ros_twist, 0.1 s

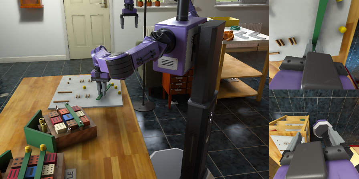R 529 -244 278, 0 0 -100, -62 -79 0, 94. L 340 332 37, 0 0 -100, -96 -29 -1, 15. Base. Camera -406 1239 596, 47 -78 -42, -86 -52 0

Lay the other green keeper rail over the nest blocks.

right_twist: {linear: {x: 0.000, y: 0.000, z: 0.000}, angular: {x: 0.00, y: 0.00, z: 0.00}}
right_gripper: {position: 0.094}
left_twist: {linear: {x: -0.021, y: 0.089, z: 0.185}, angular: {x: -0.01, y: -0.02, z: 0.17}}
left_gripper: {position: 0.000}
cmd_vel: {linear: {x: 0.000, y: 0.000}, angular: {z: 0.00}}
